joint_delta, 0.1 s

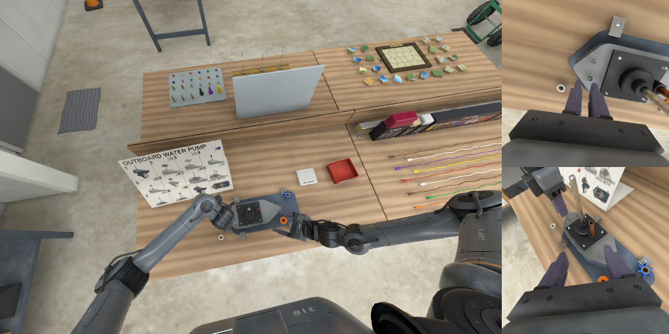R joints 43 61 -124 117 25 -12 -142, 252 -141 170, 39 65 -65, 86 -51 0, 67. L joints 22 21 -61 91 -78 -60 -45, 300 72 104, 1 -1 -100, 0 -100 1, 17. Torso joints 659. Base. Head -12 69. Camera 215 -11 966, 36 -7 -93, -20 -98 0

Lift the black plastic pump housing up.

R501501500501499500500500 L546515439507508543283500 B500500500
